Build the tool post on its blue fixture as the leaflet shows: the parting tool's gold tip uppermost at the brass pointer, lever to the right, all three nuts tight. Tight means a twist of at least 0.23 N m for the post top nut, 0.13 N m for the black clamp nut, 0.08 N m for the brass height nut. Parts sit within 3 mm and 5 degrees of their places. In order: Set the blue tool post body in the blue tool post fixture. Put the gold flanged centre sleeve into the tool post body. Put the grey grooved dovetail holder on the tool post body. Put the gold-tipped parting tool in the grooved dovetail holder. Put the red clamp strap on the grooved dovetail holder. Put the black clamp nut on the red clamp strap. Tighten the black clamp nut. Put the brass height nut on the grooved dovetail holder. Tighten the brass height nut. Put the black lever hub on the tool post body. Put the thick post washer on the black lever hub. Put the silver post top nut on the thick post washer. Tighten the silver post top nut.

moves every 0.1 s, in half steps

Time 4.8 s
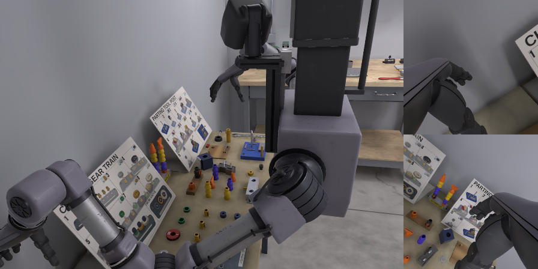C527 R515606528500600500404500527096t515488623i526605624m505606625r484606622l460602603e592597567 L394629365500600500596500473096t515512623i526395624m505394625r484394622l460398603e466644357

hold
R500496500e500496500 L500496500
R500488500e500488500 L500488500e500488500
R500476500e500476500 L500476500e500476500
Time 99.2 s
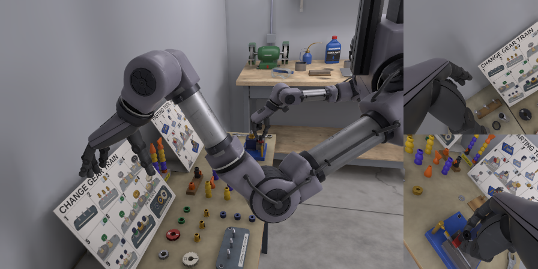C527 R553666560501600499400501500004t514533624i522560625m505544565r488542558l472539552e658617551 L453582376500600500596500473096t515512623i526395624m505394625r484394622l460398603e525597368

R503498501503614501500t503511497m500501498
R502498499503614501500m500500499
R502498499503612501500
R502498496503580501500i499491497
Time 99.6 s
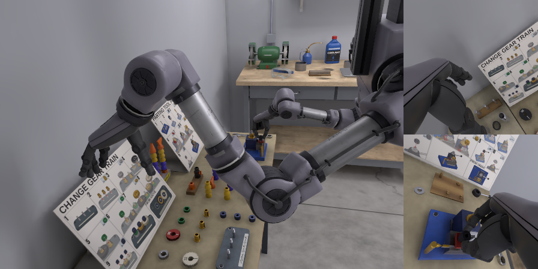C527 R554666560500600499431500572004t514533624i522559625m505545563r488543556l472540551e647639521 L453582376500600500596500473096t515512623i526395624m505394625r484394622l460398603e525597368

R499498498502538499500
hold
hold
Rt504510497i499491497
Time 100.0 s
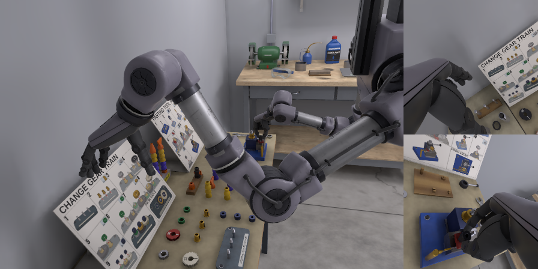C527 R554666560500600500444500583004t514533624i522559625m505545563r488543556l472540551e642642514 L453582376500600500596500473096t515512623i526395624m505394625r484394622l460398603e525597368

R498498501500502500500t502505499i500496499
Rt500499500i500501500
R498498501503500501500
R500502496508498505500i500501500
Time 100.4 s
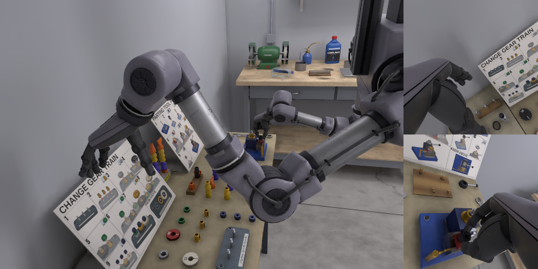C527 R554666560500600500444500583007t513531624i522560625m505545563r488543556l472540551e642642514 L453582376500600500596500473096t515512623i526395624m505394625r484394622l460398603e525597368

R504506491512498509500t501500500i500501500
R504508488515500509500t500499500i500502500
R504508488516500511500t501495500i501506500m500499502r500499501l500499501
R503508486516500511500t501491500i501510500m500499505r500499505l500499504
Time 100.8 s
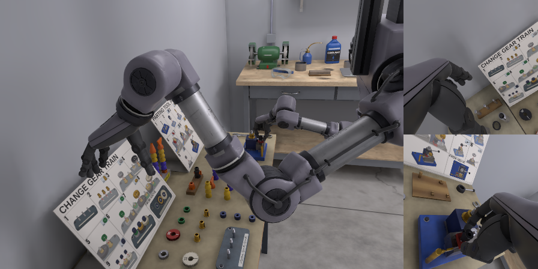C527 R554667558493599510444488582010t514529624i522564626m505545563r488543556l472540552e645643506 L453582376500600500596500473096t515512623i526395624m505394625r484394622l460398603e525597368

R504508488516500511500t501489500i501514499m500498507r500499505l501498505
R503508489516500511500t500489500i501512500m500499507r500499505l500498505
R503508489516500511500t500490500i501509500m500500506r500499505l500499504
R503508489516500511500r500499504l500500503
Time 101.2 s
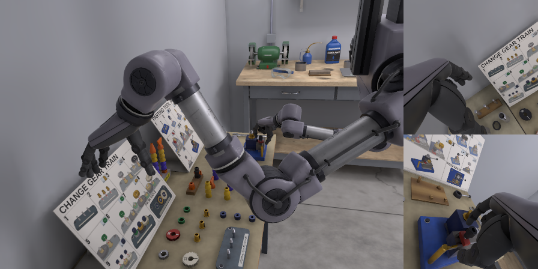C527 R555669556486597522446474580030t515516624i523579625m505543572r489541563l473537558e650642497 L453582376500600500596500473096t515512623i526395624m505394625r484394622l460398603e525597368

R504508491515500509500r500499503
R501506495509500506500
hold
R498500501501500502500
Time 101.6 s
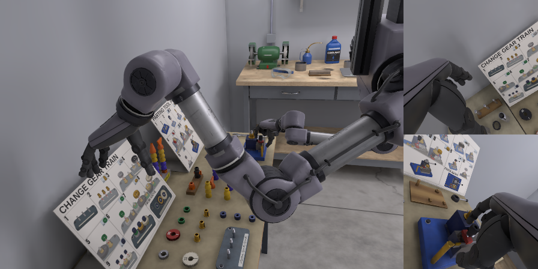C527 R555670555481594528447466578034t515513624i524581625m505543574r489540566l473538559e652642492 L453582376500600500596500473096t515512623i526395624m505394625r484394622l460398603e525597368

hold
hold
R521500511
R538500517
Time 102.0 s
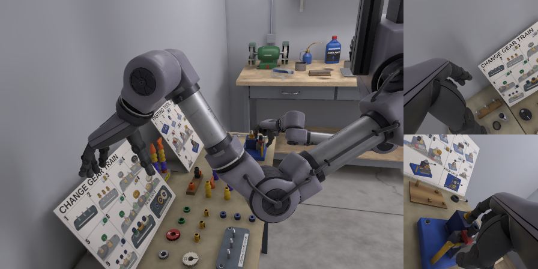C527 R556670556481594529447466578035t515513624i524581625m505543574r489540566l473538559e654641494 L452582376500600500596500473096t515512623i526395624m505394625r484394622l460398603e525597368

R543502504
R527500483
R514502473
R506500475i500498500
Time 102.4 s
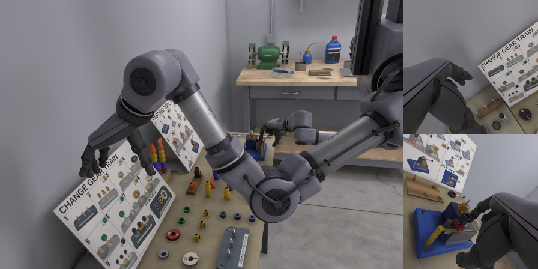C527 R562670555481594529447466578037t515513624i524585625m505543574r489540566l473538559e661639493 L453582377500600500596500473096t515512623i526395624m505394625r484394622l460398603e525597368

R496500474i499495500
R483500473i499494500
R471500480i499496500
R460502492i500497500
